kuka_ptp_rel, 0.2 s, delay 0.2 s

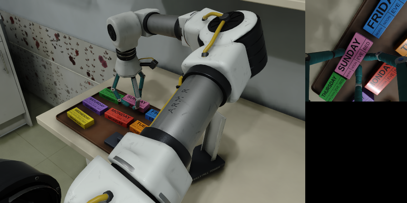R joints 127 11 -111 79 -74 74 67, 643 81 835, 18 1 -98, -98 5 -18, 36, tips 0 -33 199, 14 15 197, -14 15 197. Torso joints 168. Camera 50 -319 1337, 72 39 -57, 50 -87 4

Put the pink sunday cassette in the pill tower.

PTP_REL {A1 4.72, A2 8.26, A3 0.30, A4 12.03, A5 -6.43, A6 -3.62, A7 -0.88}
GRIP(21.3)
